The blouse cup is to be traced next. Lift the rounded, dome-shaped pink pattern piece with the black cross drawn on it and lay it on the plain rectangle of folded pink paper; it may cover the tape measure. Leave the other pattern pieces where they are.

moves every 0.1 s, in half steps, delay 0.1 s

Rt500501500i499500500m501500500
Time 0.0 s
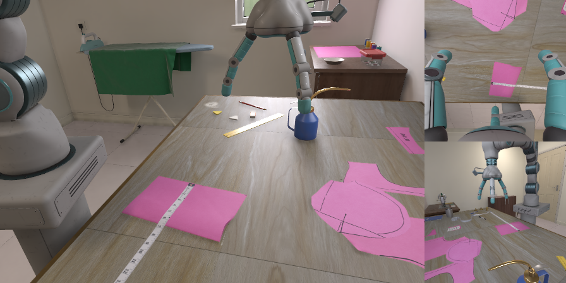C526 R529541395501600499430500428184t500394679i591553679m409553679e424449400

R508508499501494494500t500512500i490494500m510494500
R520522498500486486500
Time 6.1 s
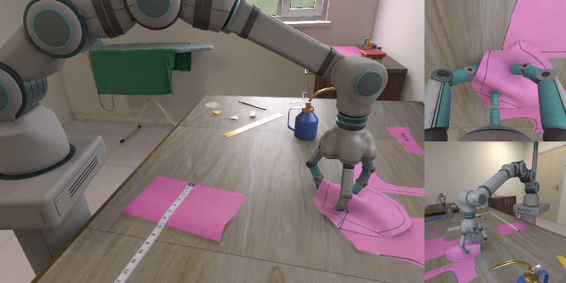C526 R571607392501600500570500428070t500457679i539521679m459522678e472496402

R500506496t500502500m501500500
R503502494492500495500t500501500m501501500
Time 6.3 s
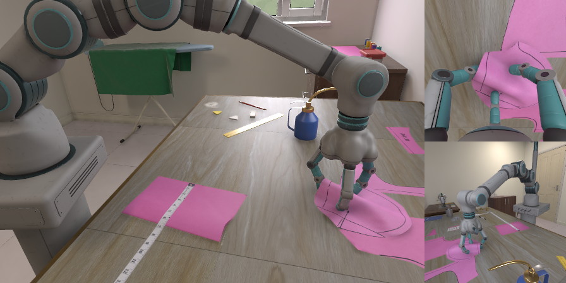C526 R571607392500600500570500428068t500457679i538521679m461522678e472496402

R505494491480500484500t500500499i500501500
R507488489473500475500t500499500i501501500
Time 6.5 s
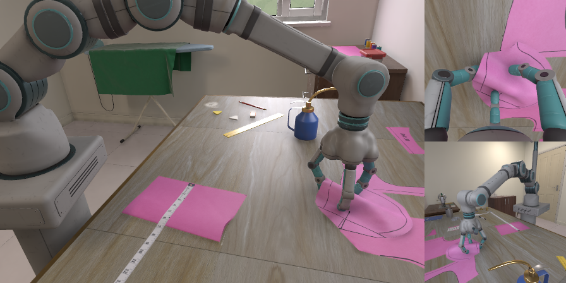C526 R572607391503600496570495428067t500457679i537521679m461522678e470493403

R511486487471500473500t500498500i501501500
R511486489471500473500
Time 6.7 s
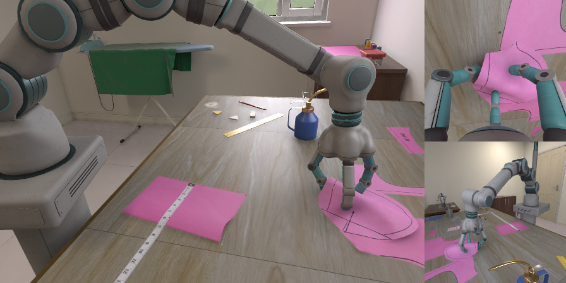C526 R573606390511599488569484429068t500457678i538521679m461522678e468490404

R507486495471500473500
R500488498471498473500
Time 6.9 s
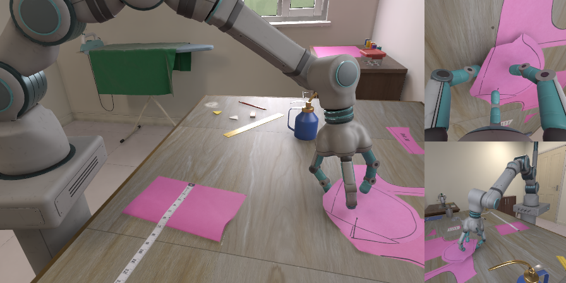C526 R575604388522594476566467432069t500456678i538522679m462523678e463485407

R498488504473498473500
R495488506477500475500
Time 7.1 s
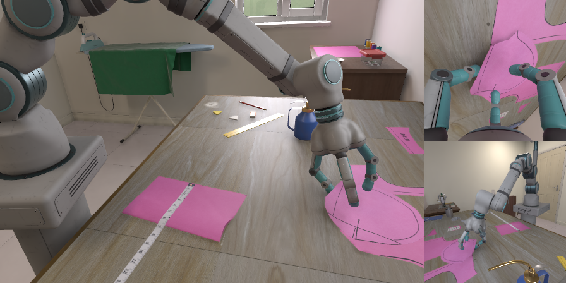C526 R575603387529590468563457436069t500456679i538522679m462523678e461483408

R497490506482500482500
R498494504489500489500
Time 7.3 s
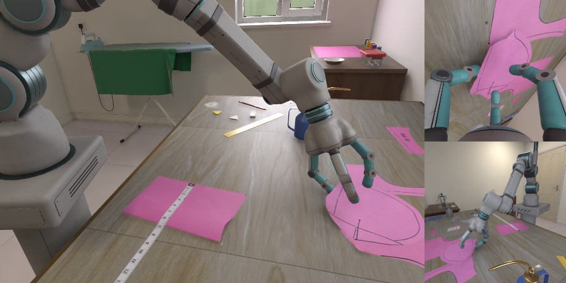C526 R575601387537584461559446440069t500456679i538522679m462523678e458482409

hold
hold
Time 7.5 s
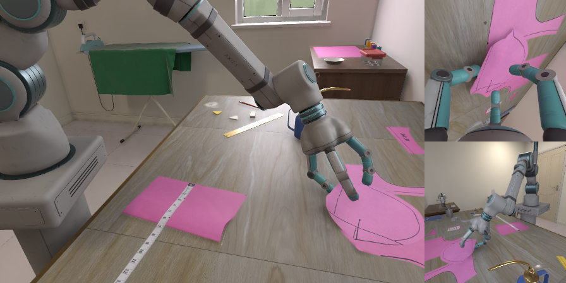C526 R575600388541580457556441442069t500456679i538522679m462523678e457482409

R500500498
hold
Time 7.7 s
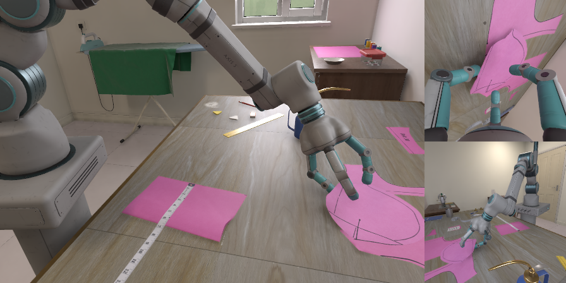C526 R575600388541580457556440443069t500456679i538522679m462523678e457482409

hold
R500500500498500498500t500507500i493496500m506496500
R500500502496498498500t500511500i490494500m509494500
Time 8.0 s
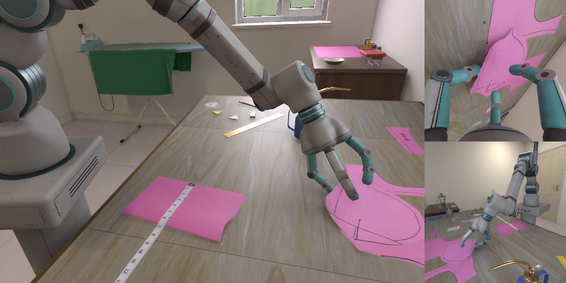C526 R575600388541580457556440443069t500456679i538522679m462523678e457482409

R498496502496498496500t500511500i490494500m509494500
R498492502495500493500t500511500i489494500m510494500
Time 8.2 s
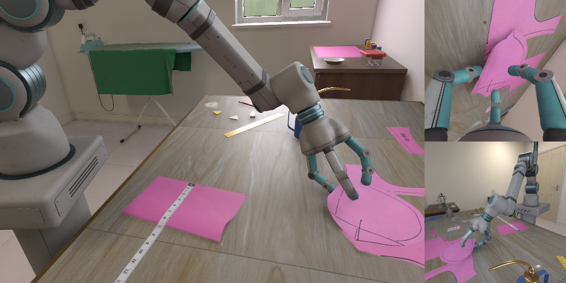C526 R575600388542579456556439444058t500461679i534519679m466520679e457482409

R498492502494500495500t500511500i489494500m510494500
R500494502494500495500t500511500i489494500m510494500
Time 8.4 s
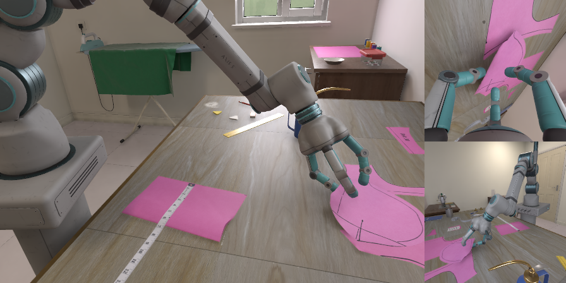C526 R574599388544577455554437445045t500468679i528516679m471517679e456482409

R500494500494500495500t500512500i489494499m510494500
R500498500494500495500t500505500i495497499m504498500
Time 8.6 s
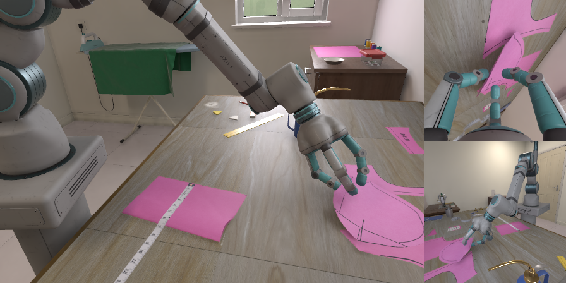C526 R574599388546575453553434446028t500477679i520511679m478512679e455482410

Rt500505500i495497500m505498500
Rt500505500i496498500m505498500
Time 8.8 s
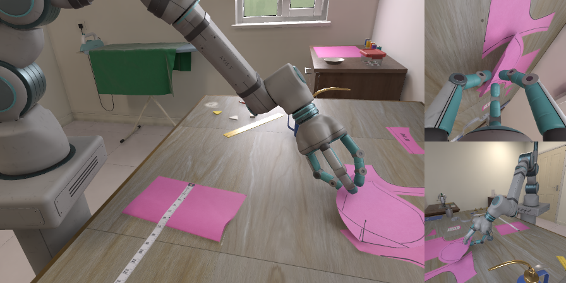C526 R575598388547573451552432448019t500481679i516509679m482510679e455482410

Ri496498500
R498498500t500505500i495497500m505497500
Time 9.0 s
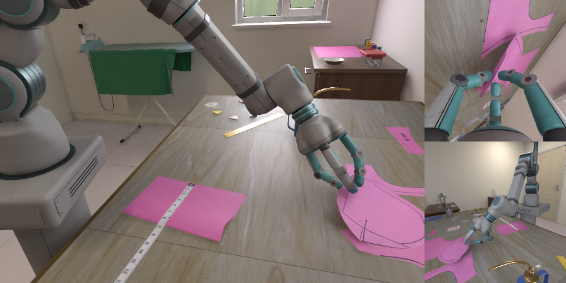C526 R575598388547573451552432448015t500483679i514508679m484510679e455482410

R498486500t500505500i496497500m505497500
R500472500502500500500t500505500i495497500m505497500
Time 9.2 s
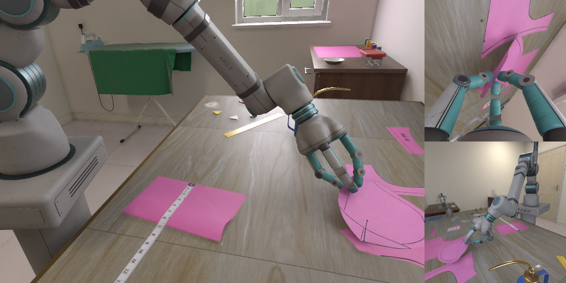C526 R574598388547573451552432448009t500486679i512507679m486508679e455482410

R500450502504500502500t500505500i495497500m505497500
R500434502505500507500t500506499i495497499m505497499
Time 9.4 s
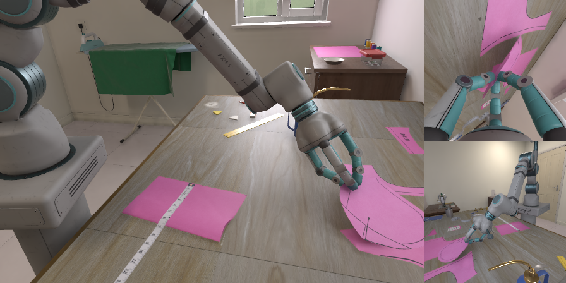C526 R574595388547574452552432447004t500489679i510506679m489507680e454480410

R498432504505500507500t500507499i493496499m506496499
R496446504506500505500t500503498i497498498m507496498
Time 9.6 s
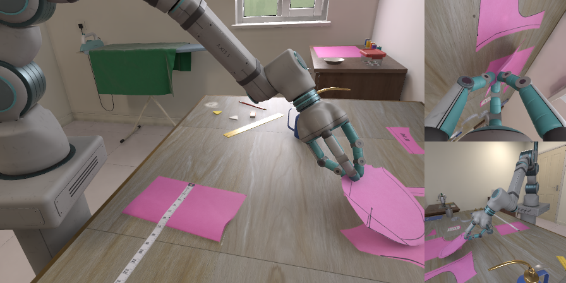C526 R574587388545576454553435446002t500490681i509506681m490506680e450474409

R498468504t500504498i496497497m504497498
R500490500502502502500t500509496i491494495m508495495
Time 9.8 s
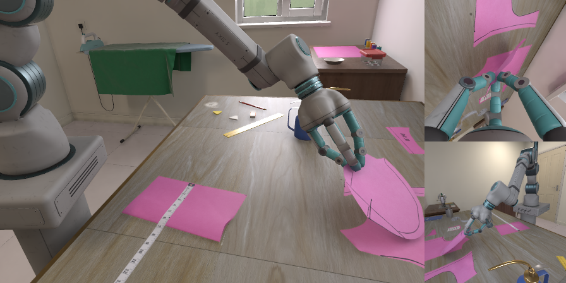C526 R574582389545577455554436445002t500489681i509506682m491506681e449473409

R500500500500502502500
hold
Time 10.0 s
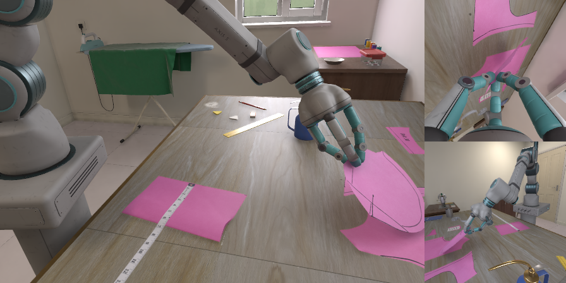C526 R574581389544578455554437444001t500490681i508506681m491506681e449472409

R500498500
hold
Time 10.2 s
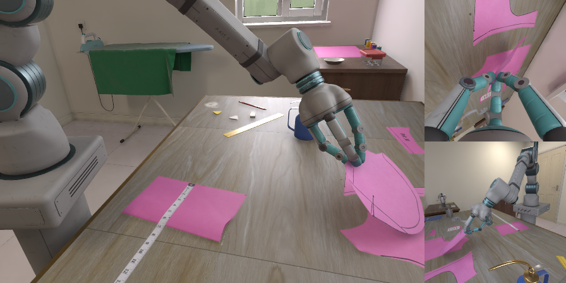C526 R574581389544578455554437444001t500490681i508506682m493506680e449472409

hold
hold
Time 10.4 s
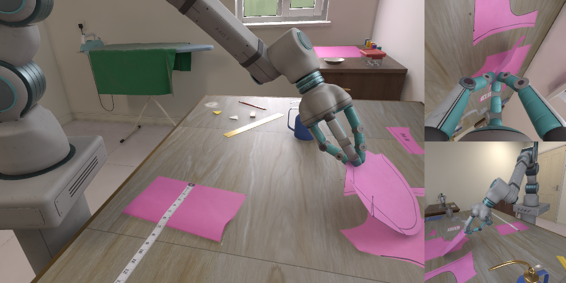C526 R574581389544578455554437444000t500490681i508506682m493506680e449472409

hold
hold
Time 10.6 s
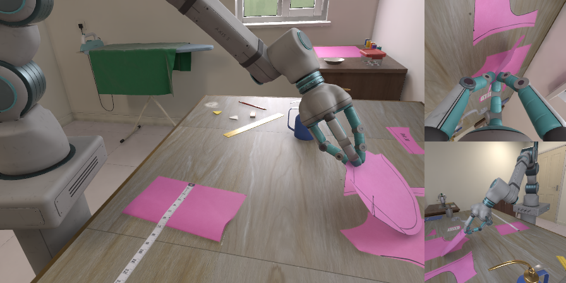C526 R574581389544578455554437444000t500490681i508506682m493506680e449472409

hold
R492482501
R482464502
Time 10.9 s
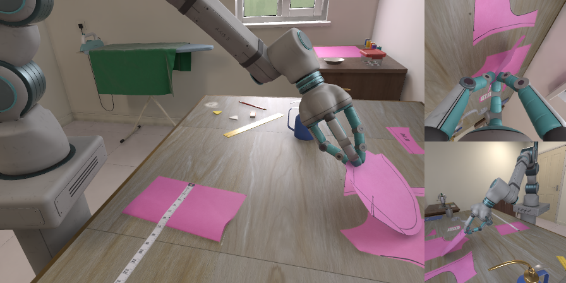C526 R573580389544578455554437444000t500490681i508506682m493506680e448471409

R469450505
R453446505502500502500
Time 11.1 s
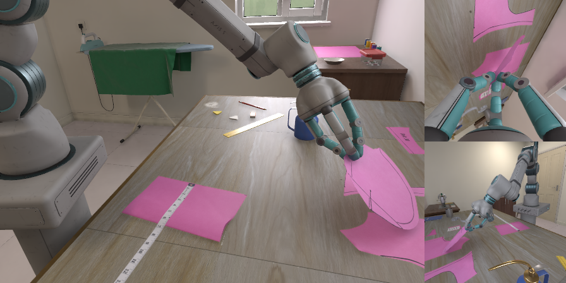C526 R570575389544578455554437444000t500490681i508506682m493506680e444468409

R435442507
R419446509
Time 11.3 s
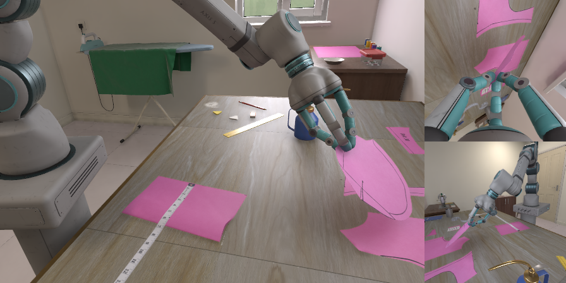C526 R563568390544578456555438444000t500490681i508506682m493506680e437462408

R404458510
R398468509502502504500
